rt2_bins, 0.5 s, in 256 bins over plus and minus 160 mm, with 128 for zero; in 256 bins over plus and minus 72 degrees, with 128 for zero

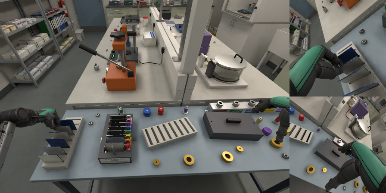R 360 -425 276, 0 1 -100, 100 0 0, 96, tips 15 -12 123, 21 106 124, 4 106 125, -13 107 122, -28 104 102. L 503 408 109, 1 1 -100, -100 0 -1, 0, tips 15 -39 125, 24 -53 126, 6 -54 126, -10 -41 66, -21 -39 60. Base. Head -2 41. Camera 85 -3 649, 75 -3 -66, -4 -100 0

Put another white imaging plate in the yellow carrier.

0 128 128 128 128 128 128 0 128 128 128 128 128 128 128 128 128 128 128 128 128 128 128 127 126 214 128 128 129 255 130 113 122 126 135 125 127 133 124 128 128 124 129 127 125 128 128 128 128 128
